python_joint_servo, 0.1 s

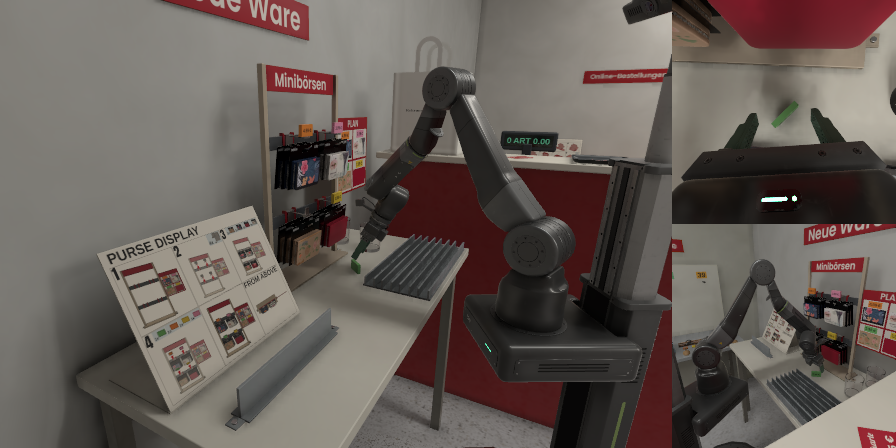R joints 49 44 89 39 28 -59, 433 -404 62, 47 -9 -88, -34 -94 -9, 76. Torso joints 523. Base. Camera 534 813 524, -2 -96 -29, -100 2 1
arm.servo_j([0.853, 0.776, 1.555, 0.675, 0.497, -1.036])
arm.gripper.move(0.076)
torso.move(0.523)
base.move(0.000, 0.000, 0.000)

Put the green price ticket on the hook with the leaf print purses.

arm.servo_j([0.913, 0.797, 1.525, 0.790, 0.590, -1.324])
